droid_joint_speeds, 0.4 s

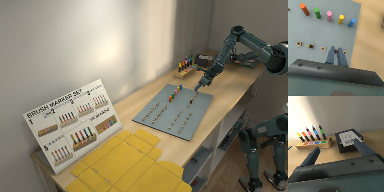R joints 79 -9 -114 47 -45 -16 -34, 654 209 108, 67 72 -18, 73 -68 0, 110. L joints 106 9 113 123 -56 -61 79, 271 584 76, 36 35 -87, 71 -71 0, 11. Torso joints 352. Base. Camera -836 1264 795, 82 -23 -53, -27 -96 0

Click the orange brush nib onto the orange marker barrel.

[0.00, 0.00, 0.00, 0.00, 0.00, 0.00, 0.00, 0.00, 0.09, -0.13, -0.05, -0.06, -0.16, 0.06, 0.14, 1.00, 0.000, 0.000, 0.000, 0.000]
